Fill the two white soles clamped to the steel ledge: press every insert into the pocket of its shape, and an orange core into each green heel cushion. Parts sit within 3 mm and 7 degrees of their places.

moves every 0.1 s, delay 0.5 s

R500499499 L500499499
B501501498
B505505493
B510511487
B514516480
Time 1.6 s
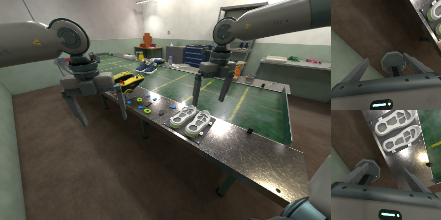C535 R549568360500600500596500529128e613486306 L443571331500600500596500529128e372516286 E484535

L496501500 B519521473
B524526467
R499499498 B528530462
B531534456
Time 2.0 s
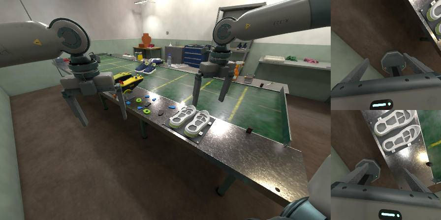C535 R548568361499600500596501529128e612486307 L443571332500600500596500529128e371516287 E484535

B535537451
B539540446
B542543443
B544546439
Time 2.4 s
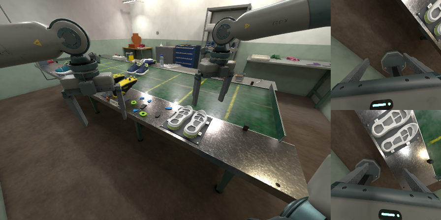C535 R548568361500600500596500529128e613486307 L443571332500600500596500529128e372516286 E484535

B546548437
B548549435
B550550433
B550551432
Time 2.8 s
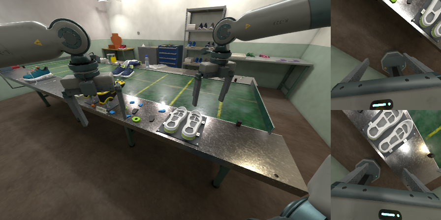C535 R549568361500600500596500529128e613486307 L443571332500600500596500529128e372516287 E484535

B550551432
R500499499 B549550433
B548549434
B547548436
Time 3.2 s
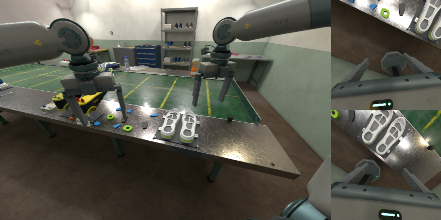C535 R549568361500600500596500529128e614486307 L443571332500600500596500529128e372516287 E484535

L501499498 B545546439
B542543442
B539540446
B536538450
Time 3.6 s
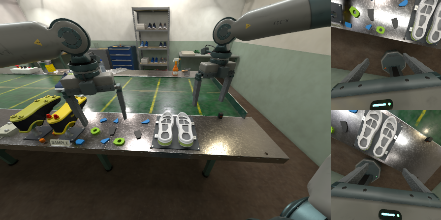C535 R549568360500600500596500529128e614486306 L443571332500600500596500529128e373516286 E484535

B532535455
B528530460
B524526466
B520521472
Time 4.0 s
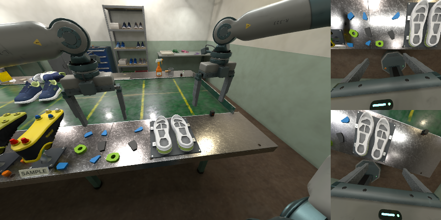C535 R549568360500600500596500529128e614486306 L443571331500600500596500529128e373516286 E484535

B515516479
B510511486
B505507492
hold
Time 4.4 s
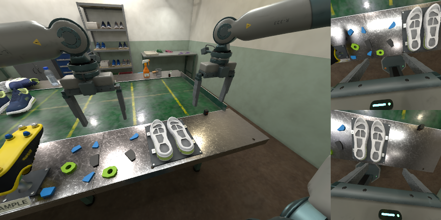C536 R549568360500600500596500529128e614486306 L443571331500600500596500529128e373515286 E484535

hold
hold
hold
hold
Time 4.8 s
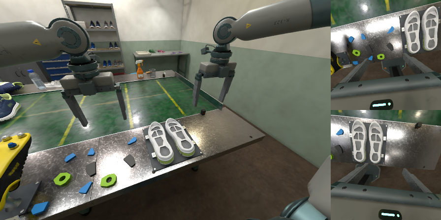C536 R549568360500600500596500529128e614486305 L443571331500600500596500529128e373515285 E484535

hold
hold
hold
hold
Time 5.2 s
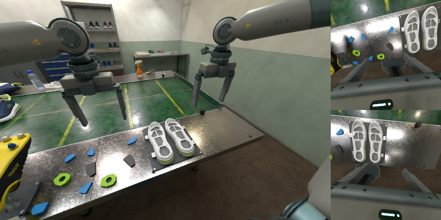C535 R549568360500600500596500529128e613486306 L443571331500600500596500529128e372516286 E484535

hold
hold
E507504
E530517
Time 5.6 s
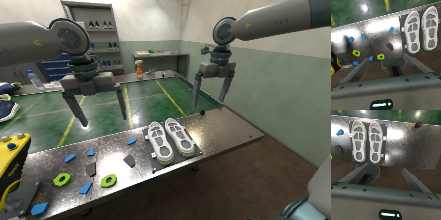C535 R549568360500600500596500529128e614486306 L443571331500600500596500529128e372516286 E484535

E559535
E582548
E585550
E564538
hold
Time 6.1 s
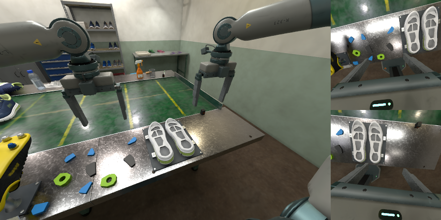C536 R551568360500600500596500527128e615486304 L445571332500600500596500527128e373515288 E485536

hold
hold
hold
hold
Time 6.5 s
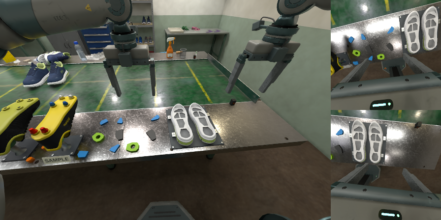C547 R590564338500600500600500495128e633482266 L480567346500600500600500495128e399512327 E503547

hold
hold
R496500499 L496499499
R492503499e502506508 L491499498
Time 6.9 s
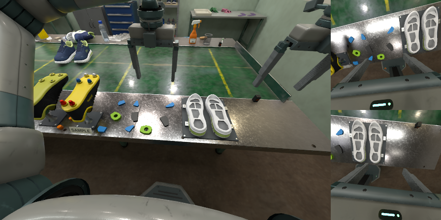C550 R598563331500600500599500487128e635481255 L490566348500600500599500487128e407511336 E508549

R479510499e502508515 L478499497
R465518499500500500492e499509524 L463499496
R447526499e494511536 L444500495
R433532498500500500482e492518549 L429500493
R423536498e487523560 L419500489
R421537498500500500489e481525565 L418499486
R427534498e474518560 L426499484
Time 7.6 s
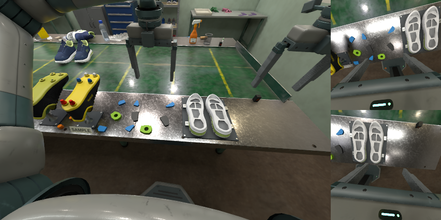C550 R595565331500600500599500486128e635483259 L486566348500600500599500487128e401511334 E508549

R436530498501500501500e469512552 L437499483
R443527498501500502489e476523550 L446499482
R452523498e487542550 L455499483
R461519498e498565552 L463499484
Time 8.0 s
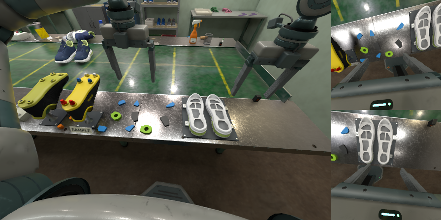C550 R574576331501600500599499487099e631488276 L464566346500600500599500487128e380517324 E508549

R471514499500500501500e503574547 L469499485
R483509499e503560533 L472499486
L473499485
L479498487
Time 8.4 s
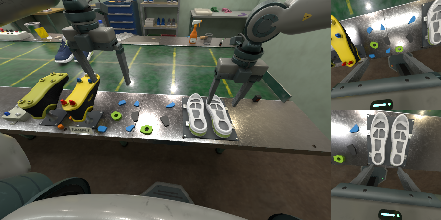C550 R551587331501600500599499486088e623495293 L441566340501600500599499487128e364522311 E508549

L487498491
hold
R501500500
hold
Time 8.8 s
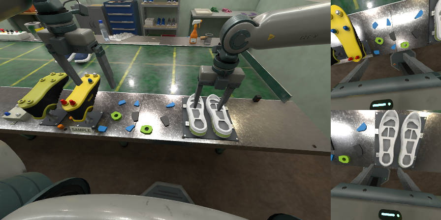C550 R543591330500600500599500487088e623514305 L432566336500600500599500487128e356526303 E508549

hold
hold
hold
R501499497 L501498497
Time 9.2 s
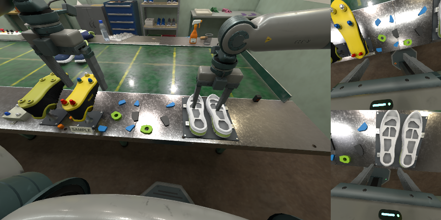C550 R543591330500600500599500486088e624515306 L427566334500600500599500487128e355527301 E508549

R501498497
hold
hold
R501499498
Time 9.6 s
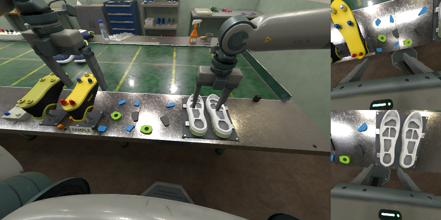C550 R543591330500600500599500486088e624515306 L427566333500600500599500487128e354527300 E508549

hold
hold
B499496500
B497484500
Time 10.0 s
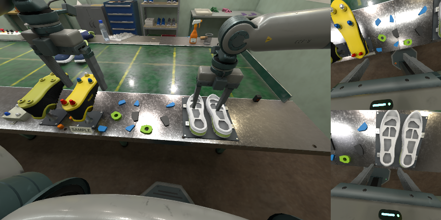C550 R543591330500600500599500486088e624515305 L427566333500600500599500487128e354527300 E508549

B495469500
B493456500
B492449500
B492449500
B493457500
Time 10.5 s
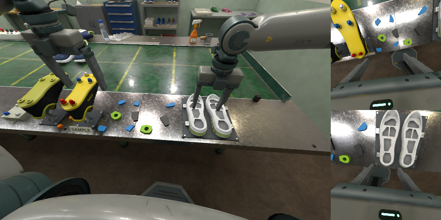C550 R543590330501600500599499487088e626515305 L428566333501600500599499487128e356527300 E508549

L494501500 B495470500
B498486500
hold
hold
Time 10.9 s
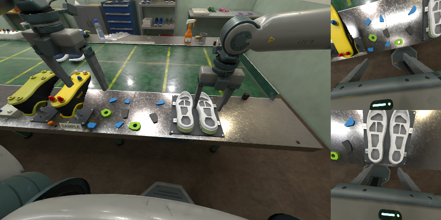C550 R543591330500600500599500486088e623515305 L428565333499600500599501487128e354526301 E508549

hold
hold
hold
hold
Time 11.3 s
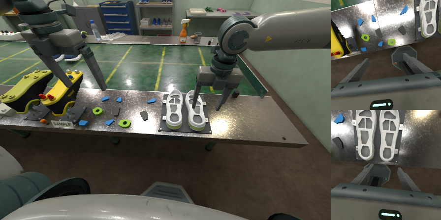C550 R542591330500600500599500487088e623515306 L427566333500600500599500487128e354527300 E508549

hold
hold
hold
hold
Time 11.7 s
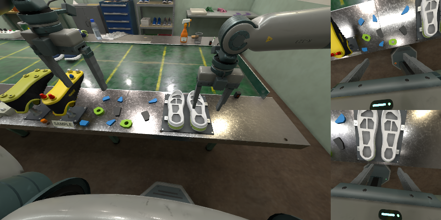C550 R543591330500600500599500486088e624515305 L427566333500600500599500487128e355527300 E508549

hold
R504496498 L501502499
R508494497e504490492 L500507499500501500500
R519494494e512482480 L498520501500503500500
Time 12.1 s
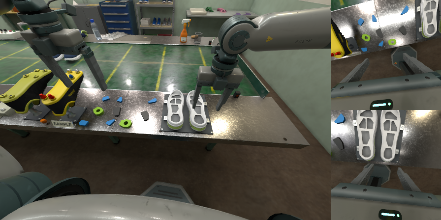C550 R543591330500600500599500486088e624515305 L427566333500600500599500487128e355527300 E508549

R533496491e520476468 L496532502500505500463
R550497487e532478454 L494546503500508500500
R563498483e542488446 L493555505500510500460
R572499480e546495439 L492561506501511500465
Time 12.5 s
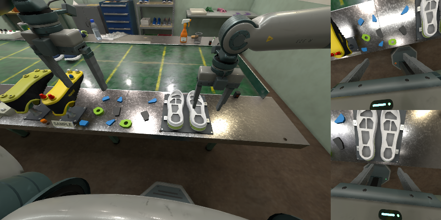C550 R544590330500600500599500487088e624514304 L427567333500600500599500486128e354527300 E508549

R576500480 L492564507501512500500
R577500480 L491565507501512500500
R577500479 L490565507500512500500
R577500479e541534437 L490564507501512500500
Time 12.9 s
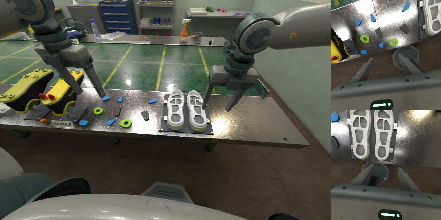C550 R561589326500600500599500486088e634507291 L425583335500600499597500477065e352534299 E508549

R574500480e535538441 L490563506501512500500
R566500483 L492556505501510500500
R554499485 L493547504501508500500e500513499
R537499490 L495533503501506500500
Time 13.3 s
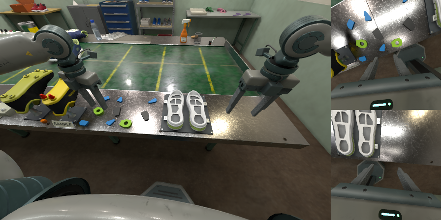C550 R582589321499600500599501487088e650511269 L422602338500600500594500466056e348544296 E508549

R522499494 L496520502
hold
R504499498 L499503500
hold
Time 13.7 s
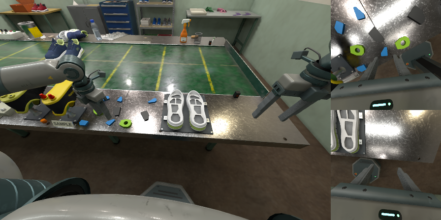C550 R606589315499600500599501487088e661523250 L419623340500600500589500454056e347550295 E508549

hold
hold
hold
hold
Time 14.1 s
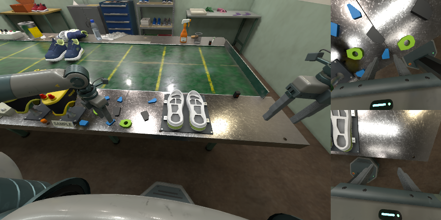C550 R610589314500600500599500487088e662526246 L418627341500600500588500452056e347551294 E508549

hold
R499499500 L499500500
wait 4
R500500499 L500505498
L500511498
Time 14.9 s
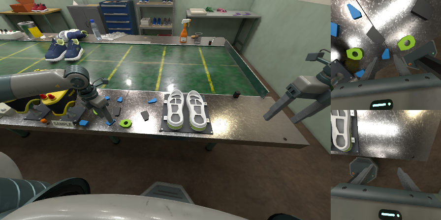C550 R610589314500600500599500487088e662525247 L418627341500600500588500452056e347551294 E508549

L499518498
L499522499
L500519499
L500514499
L500507499500500500500
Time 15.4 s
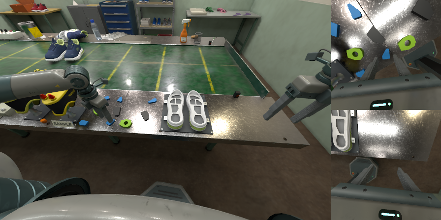C550 R610589314500600500599500487088e662525247 L418628341500600500588500452056e347552294 E508549

hold
hold
L500499499500500500464
hold
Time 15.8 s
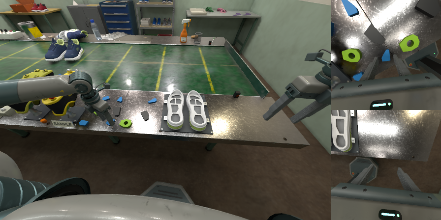C550 R610589314500600500599500487088e662525247 L418635340500600500588500452056e347554295 E508549

hold
hold
hold
hold
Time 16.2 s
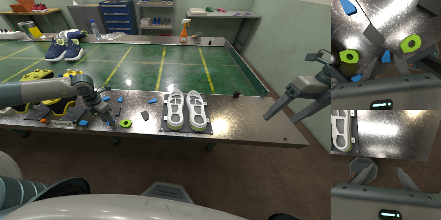C550 R610589314500600500599500486088e662525247 L418636340500600500588500452056e347554295 E508549

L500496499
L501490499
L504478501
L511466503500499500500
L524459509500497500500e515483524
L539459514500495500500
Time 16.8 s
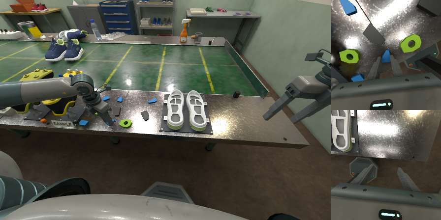C550 R610589314500600500599500486088e662525247 L418635340500600500588500452032e347554295 E508549

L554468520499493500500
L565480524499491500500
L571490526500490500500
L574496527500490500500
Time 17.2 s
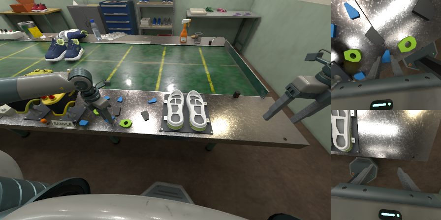C550 R610589314500600500599500487088e662525247 L421627342500600500588500453033e349552298 E508549

L575498527501490500500e564494556
L575499527501490499500e568495551
L575499528501490499500e568496545
L575500528501490499500e572500541
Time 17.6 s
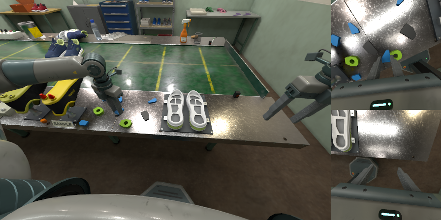C550 R610589314500600500599500486088e662525247 L440618350499600499592500461032e363547316 E508549

L575500528501490499500e574499536
L574500528501490500500e574502531
L573499527501490499500e575502526
L570499526501491499500e571502520
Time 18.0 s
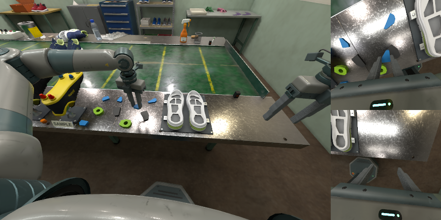C550 R610589314500600500599500486088e662525246 L465618359499600499596500472032e385545334 E508549

L562500523501492499500
L550502519501493499500
L533504513
R498498499 L518507508
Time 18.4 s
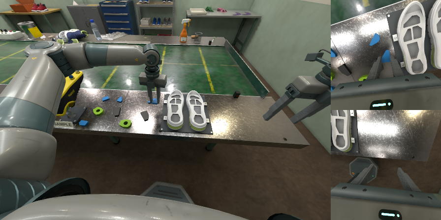C550 R610589314500600500599500486088e662525246 L490619369499600499599501484032e409545345 E508549

L507506503501499500500
hold
hold
hold
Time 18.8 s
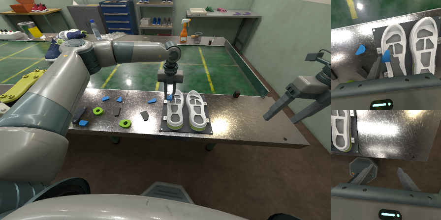C550 R610589314500600500599500486088e661525246 L508619376500600499600500492032e427546350 E508549

hold
L499499500
hold
L499501499
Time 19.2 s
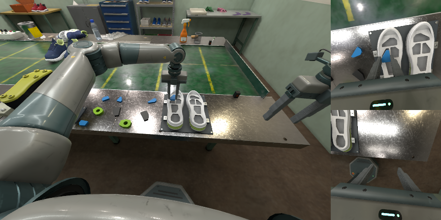C550 R610589314500600500599500487088e662525246 L511621377500600500600500493032e430547350 E508549

L499505499
L498510499
L498512500500500499500
L498512500
L499509499
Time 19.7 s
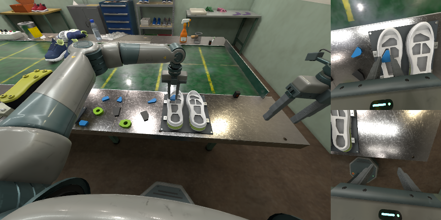C550 R610589314500600500599500486088e662525246 L511621377499600500600501493032e430547350 E508549

L499508499
L499506499
L499505499
hold
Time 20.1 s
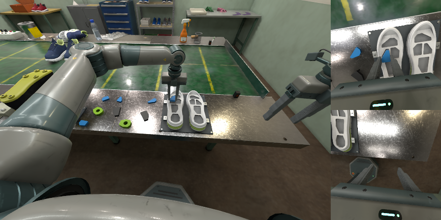C550 R610589314500600500599500486088e662525246 L511624377500600500600500493032e430549350 E508549

hold
hold
hold
L499501499500500500510
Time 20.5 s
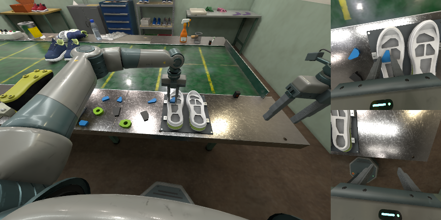C550 R610589314500600500599500487088e662525246 L511627377500600500600500493032e430551350 E508549

L499500499500500500507
hold
hold
hold
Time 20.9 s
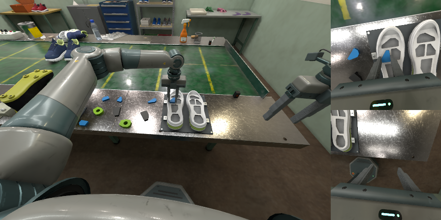C550 R610589314500600500599500486088e662525247 L511627377500600500600500493032e430551350 E508549

L499493499
L499488500
L500488502
L502493503
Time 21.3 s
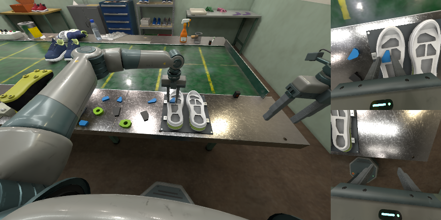C550 R610589314500600500599500487088e662525246 L511628377500600499600500493039e430551350 E508549

L502497503
hold
hold
L498499499501500500461
L498499499
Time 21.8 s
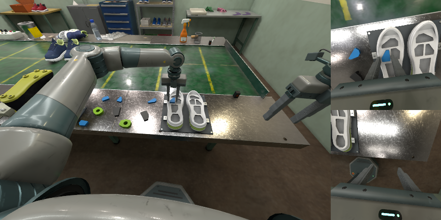C550 R610589314500600500599500487088e662525246 L511625377500600500600500493039e430549350 E508549

hold
hold
L499500499
L499503499
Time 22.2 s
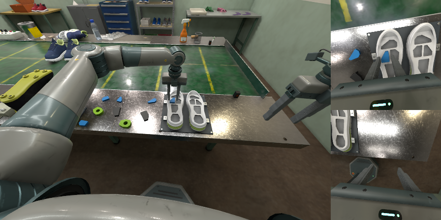C550 R610589314500600500599500486088e662525246 L511625378500600500600500493018e431549350 E508549

L499507499
L499510499
L499512499
L499513499
L499515499
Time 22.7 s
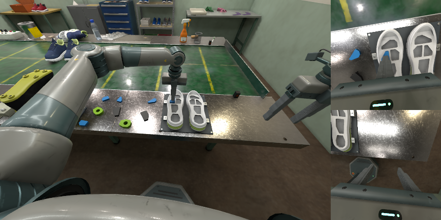C550 R610589314500600500599500487088e662525246 L511625378500600500600500493000e431549350 E508549

L499517499
L499520499
L499521499
hold
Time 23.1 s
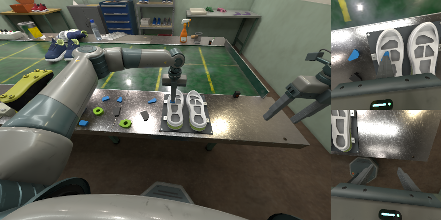C550 R610589314500600500599500486088e662525247 L511628378500600500600500493000e431551350 E508549

hold
L499509500
L498498499
L496492499
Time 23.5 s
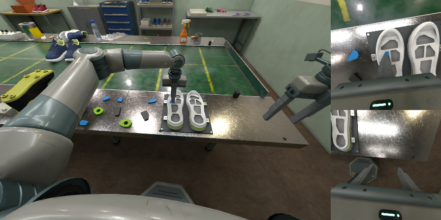C550 R610589314500600500599500487088e662526248 L512628379500600501600500493000e432552352 E508549

L491486498
L478477496500499499500
L463473492500498500526
L444479489500497500500
